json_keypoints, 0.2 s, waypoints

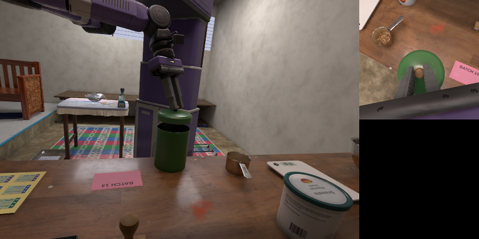R 405 494 206, 4 42 -91, 100 -9 0, 20. Camera 878 771 313, -85 -46 -26, -50 86 11
{"arm": {"points": [399.8, 444.0, 314.5, 385.2, 496.0, 205.6, 424.7, 492.3, 205.7]}}

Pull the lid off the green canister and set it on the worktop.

{"arm": {"points": [420.2, 453.1, 316.0, 415.4, 504.2, 207.1, 435.3, 502.3, 207.2]}}
